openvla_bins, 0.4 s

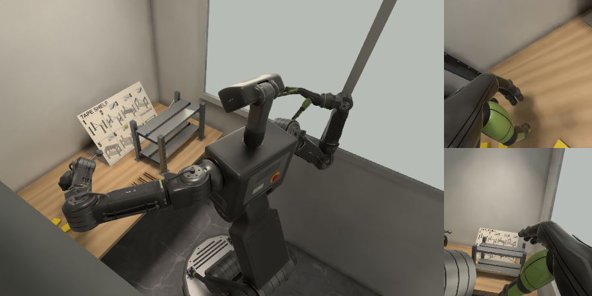R 271 -173 1108, -81 50 32, -53 -85 -2, 96, tips 15 -12 123, 21 106 124, 4 106 125, -13 107 122, -28 104 102. L -623 174 1150, -8 72 68, 95 27 -17, 39, tips 15 -19 124, 23 -73 125, 6 -74 125, -10 -40 66, -21 -39 59. Base. Camera 1863, 8 -72 -69

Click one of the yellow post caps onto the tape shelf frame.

128 128 128 128 128 128 255 128 128 128 128 128 128 128 128 128 128 128 128 128 128 128 81 185 103 128 124 126 102 128 128 128 128 128 128 128 128 128 128 128 128 128 128 128 128 128 128
